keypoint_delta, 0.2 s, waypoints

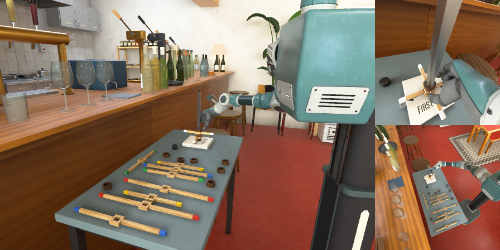R 86 381 1293, -39 91 -16, -44 -2 90, 30, tips 15 16 125, 15 78 125, 7 44 74, -10 40 66, -21 39 59. Base. Camera 1215, 0 28 96, 100 -1 0

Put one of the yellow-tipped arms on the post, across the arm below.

R531488502506501493497501498t500500500i500500500m500500500r500500500l500500500 B500500500
